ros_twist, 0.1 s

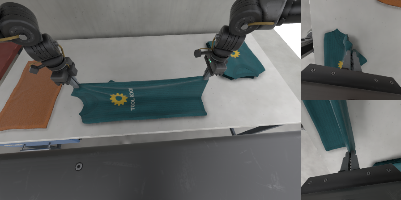R 482 -307 957, 0 0 -100, 100 -2 0, 4. L 481 321 957, 0 0 -100, 100 -1 0, 5. Base. Camera 115 -4 1442, 47 -4 -88, -7 -100 0

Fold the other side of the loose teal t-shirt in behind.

right_twist: {linear: {x: -0.091, y: 0.008, z: 0.096}, angular: {x: 0.00, y: 0.00, z: 0.00}}
right_gripper: {position: 0.006}
left_twist: {linear: {x: -0.085, y: 0.007, z: 0.094}, angular: {x: 0.00, y: 0.00, z: 0.00}}
left_gripper: {position: 0.006}
cmd_vel: {linear: {x: 0.000, y: 0.000}, angular: {z: 0.00}}
